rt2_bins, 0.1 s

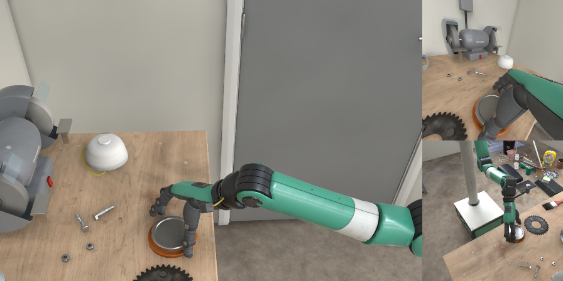R 779 -148 914, 37 17 -91, 54 -84 6, 116, tips 22 -10 153, 30 126 155, 6 127 154. Camera 740 522 1760, -5 -76 -65, -100 6 2

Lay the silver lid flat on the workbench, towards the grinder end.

0 128 128 128 128 128 128 13 128 131 129 128 126 128 128 126 128
